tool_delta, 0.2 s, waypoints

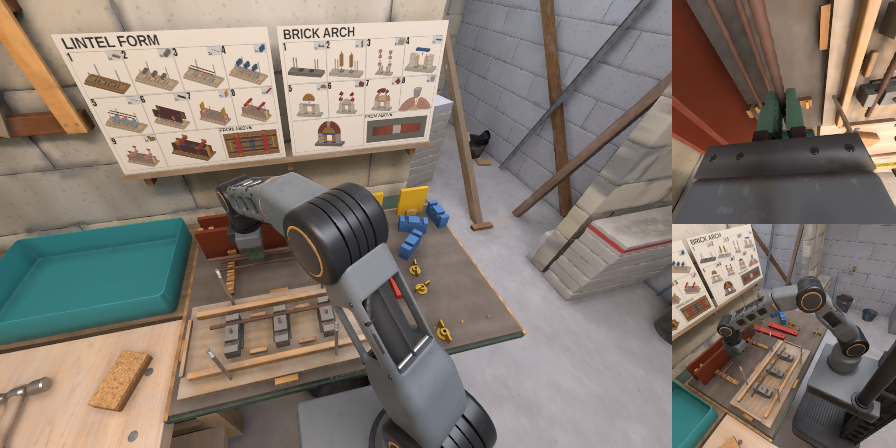R -209 549 464, 0 100 0, 21 0 -98, 9. Base. Head -12 44. Camera 677, 0 69 72, 100 0 0

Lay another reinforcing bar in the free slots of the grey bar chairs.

R499517447500500500491
